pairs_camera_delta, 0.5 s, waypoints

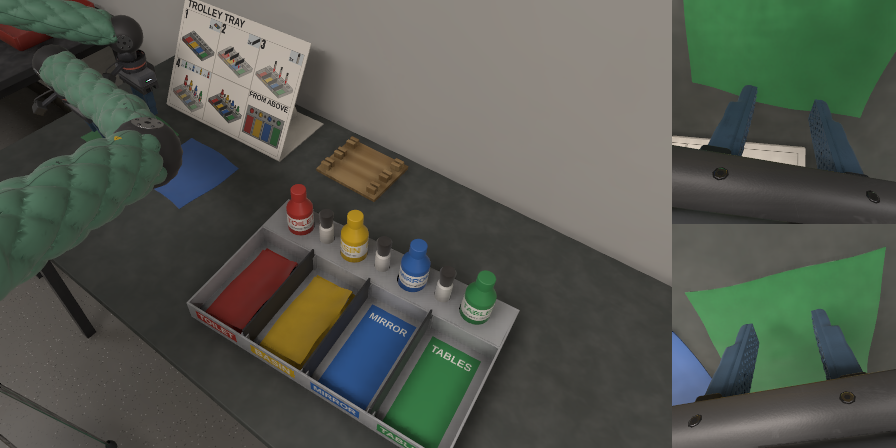R -603 -239 1364, 12 56 82, -74 -50 45, 45. L -508 -315 1433, 0 67 75, -74 -50 45, 45. Base. Camera 922, 0 -67 -75

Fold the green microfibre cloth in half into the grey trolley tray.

R: position x=-1 y=+31 z=+36 rotation rx=+0.1 ry=+0.0 rz=+0.0 | L: position x=-1 y=+31 z=+36 rotation rx=-0.1 ry=+0.0 rz=+0.0 | base forward=+0 left=+0 turn_left=+0.0
